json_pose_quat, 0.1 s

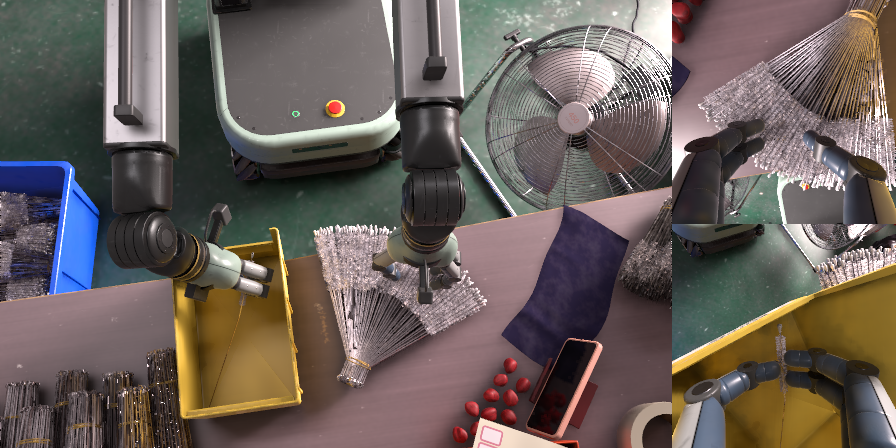R 735 -151 776, 4 37 -93, 37 86 36, 3, tips 0 -12 129, 12 8 130, -12 8 130. L 760 90 782, 13 1 -99, -20 -98 -3, 42, tips 0 30 146, 12 -29 147, -12 -29 147. Camera 965 -52 1717, -30 4 -95, 14 99 0
{"right": {"position": [0.735, -0.151, 0.776], "rotation": [0.015, -0.190, -0.963, -0.188], "gripper": 0.003, "thumb": [0.000, -0.012, 0.129], "index": [0.012, 0.008, 0.130], "middle": [-0.012, 0.008, 0.130]}, "left": {"position": [0.760, 0.090, 0.782], "rotation": [0.009, -0.993, 0.103, -0.063], "gripper": 0.042, "thumb": [0.000, 0.030, 0.146], "index": [0.012, -0.029, 0.147], "middle": [-0.012, -0.029, 0.147]}}

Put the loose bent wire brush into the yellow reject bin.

{"right": {"position": [0.736, -0.151, 0.775], "gripper": 0.001}, "left": {"position": [0.760, 0.090, 0.776], "rotation": [0.012, -0.993, 0.103, -0.063], "gripper": 0.048, "thumb": [0.000, 0.034, 0.147], "middle": [-0.012, -0.031, 0.147]}}
